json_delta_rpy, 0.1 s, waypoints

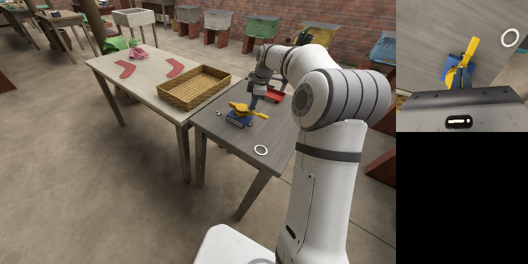R 622 248 112, 0 0 -100, -96 -27 0, 2. Base. Camera -5 189 536, 61 34 -72, 49 -87 0

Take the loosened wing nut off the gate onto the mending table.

{"arm": {"position": {"x": -1.7, "y": -1.0, "z": 6.0}, "rotation": {"roll": -0.1, "pitch": 0.1, "yaw": 0.7}, "grip": 0.00}, "base": {"forward": -1.2, "left": 0.0, "turn_left": 0.0}}
